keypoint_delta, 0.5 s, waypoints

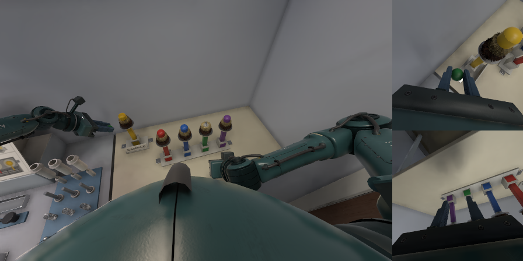R 91 480 236, -6 83 56, -100 0 -9, 41. L -385 484 408, 44 76 47, 73 0 -68, 26. Base. Head -6 51. Camera 614, 0 78 63, 100 0 0

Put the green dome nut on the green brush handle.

R499500500502500499502501500 L509393457490501508509501491 B500500500
